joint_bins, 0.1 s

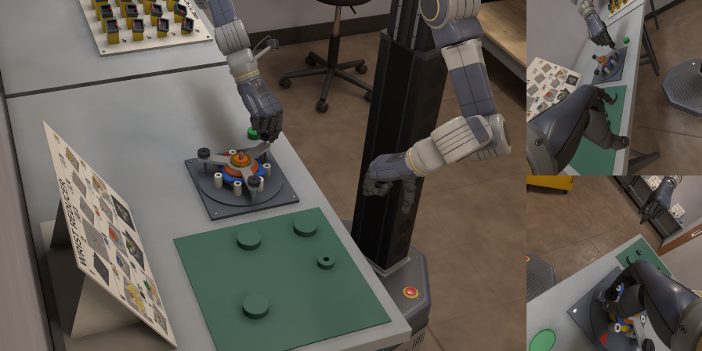R joints 39 61 -94 100 81 -59 -34, 387 -5 90, 0 0 -100, -1 100 0, 14, tips 15 26 124, 15 65 125, 7 45 63, -10 43 56, -22 42 51. L joints 76 40 -48 92 73 -114 -77, 375 356 133, 0 0 -100, -26 97 0, 50, tips 15 -2 125, 15 -90 125, 6 -44 74, -10 -41 66, -21 -39 60. Torso joints 661. Base. Camera 1349 1070 1125, -52 -58 -63, -77 64 4

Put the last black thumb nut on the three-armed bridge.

128 127 127 128 127 129 128 1 128 128 128 128 128 128 128 128 128 128 128 128 128 128 128 128 128 128 128 128 128 128 133 128 128 128 128 128 128 128 128 128 128 128 128 128 128 128 128 128 128 128
